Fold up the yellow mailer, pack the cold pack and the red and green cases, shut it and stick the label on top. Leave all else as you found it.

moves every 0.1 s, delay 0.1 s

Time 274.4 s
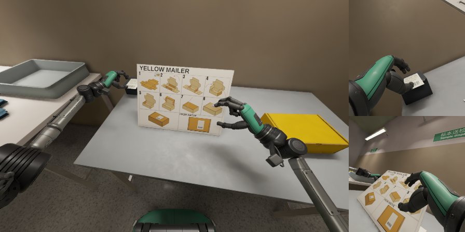C547 R543580327427545551482415550060t515509624i524584625m506584625r490540566l479539560e595593210 L428595401544567560489571430031t515475624i523429625m506429625r490460566l479461559e408573274 E500538

L500516506t500496500i500502500m500502500r500500499l500500499
L501511509t500504501i500500501m500500501r500500501l500500501
L502510509t500498500i500501500m500501500
L502506506t500504500
hold
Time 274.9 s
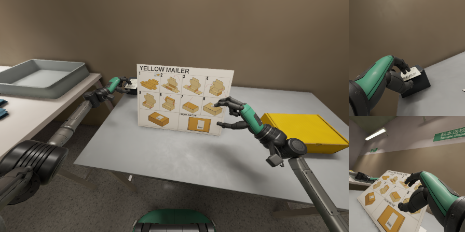C547 R543580327427545551482415550060t515509624i524584625m506584625r490540566l479539560e594593210 L428602405544566560490571430027t515473624i523430625m506430625r490460566l478461559e415572279 E500538

hold
Lt500498500i500502500m500502500
Lt500496500i500504500m500504500
Lm500504501
Lt500497500i500504500m500504500
Lt500497500i500504500m500504500
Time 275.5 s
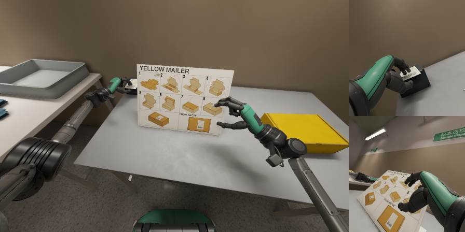C547 R543580327427545551482415550060t515509624i524584625m506584625r490540566l479539560e594593210 L429602405544567560489571430023t515472624i523434625m506434625r490460566l478461559e415572279 E500538

Li500504500m500505500
Lt500497500i500504500
Lt500497500i500504500m500504500
Lt500497500i500504500m500505500
Lt500497500i500504500m500502500
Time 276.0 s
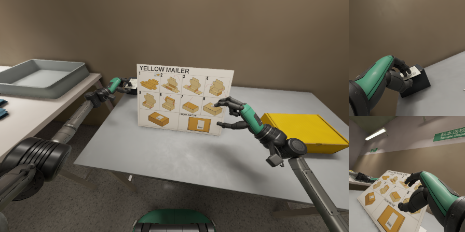C547 R543580327427545551482415550060t515509624i524584625m506584625r490540566l479539560e594593210 L429602405544567561489571430013t515468624i523440625m506440625r490460566l478461559e415572279 E500538

Lt500497500i500504500m500500499
Lt500496500i500504500m500499499
Li500504500
Lt499496500i500505500
Lt499497500
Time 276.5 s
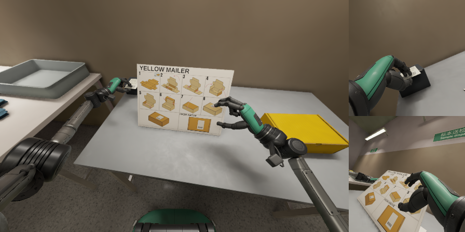C547 R543580327427545551482415550060t515509624i524584625m506584625r490540566l479539560e595593210 L429602405544567560489571430008t516465624i524446625m506440625r490460566l478461559e415572279 E500538

Lt500495498i500501499m500502499
Lt501490496i499502498m500504498r500500497l501500498
Lt501486495i499504498m500506498
Lt500490497i499503499m500505499r500500497l501499497
Lt500493498m500504499r500500497l501500497
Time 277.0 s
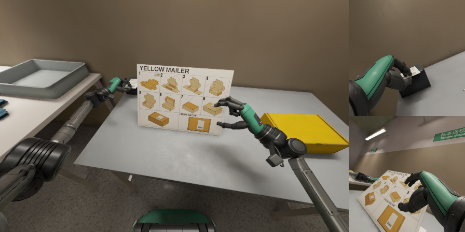C547 R543580327427545551482415549060t515509624i524584625m506584625r490540566l479539560e594593210 L428602405544566561490571430003t516462623i524447625m506440625r490460564l479461558e415572279 E500538

Li499504498m500504498r500500497
Lt500492498i499505498m500505498r500500497l500500498
Lt500491497r500500497l500500498
L500501501t501489497i499506498m499506498l500499498
L500496501r500499497l500499498
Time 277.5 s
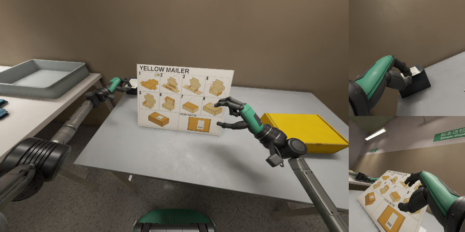C547 R543580327427545551482415549060t515509624i524584625m506584625r490540566l479539560e594593210 L428602405544566561490571430002t516461623i524448625m507441625r490460560l479460554e415572279 E500538

L500490501i498506498l500499498
L500487501i498507498m500506498
L501485500t500495498m500502499r500499499l500499499
L500481500l500499499
L500479500i499506498r499499499
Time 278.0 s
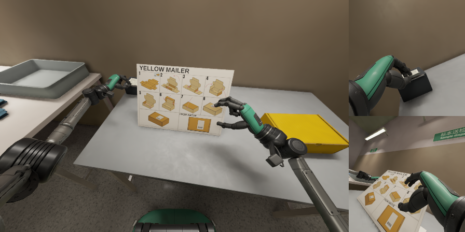C547 R543580327427545551482415550060t515509624i524584625m506584625r490540566l479539560e594593210 L429596405544567561490571430000t516458623i524449625m506444624r490459557l478459551e411571278 E500538

L500476502i499505498r499499499
L501476502
L501472499e484488497
L500469496
L499467494
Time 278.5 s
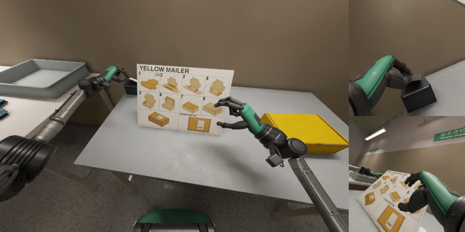C547 R543580326427545551482415550060t515509624i524584625m506584625r490540566l479539560e594593210 L429584405544566561490571430000t516459623i524449625m506444624r490458556l478458551e404566276 E500538

L499468495
L499479497
hold
hold
hold
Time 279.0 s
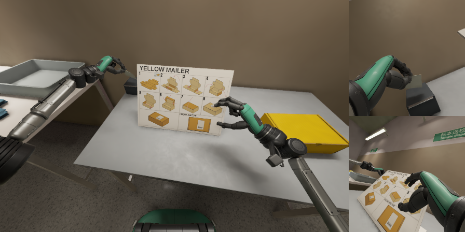C547 R543580327427545551482415550060t515509624i524584625m506584625r490540566l479539560e594593210 L428574404544566561490571430000t516459623i524449625m506444624r490458556l478458551e400562275 E500538

L504480499
L509460498
L511447498e484465501
L513451497e486464501
L518454497e490466502
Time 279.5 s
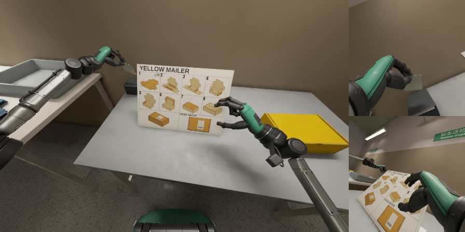C547 R543580327427545551482415549060t515509624i524584625m506584625r490540566l479539560e594593210 L432559404544566561490571430000t516459623i524449625m506444624r490458556l478458551e395551276 E500538

L525459497499500501500e495469504
L531462497
L536465496
L540467495t500495499i498506498m500502500r500499500
L538470496
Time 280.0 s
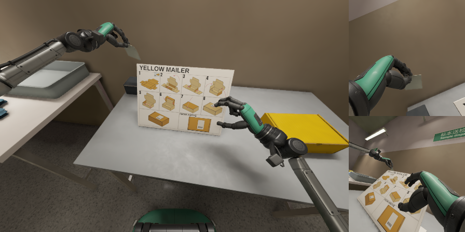C547 R543580326427545551482415550060t515509624i524584625m506584625r490540566l479539560e595593210 L446539402543567561489571430000t516459623i524449625m506444624r490458556l478458551e395536278 E500538

L524481498500499499500
L509492499
hold
hold
hold
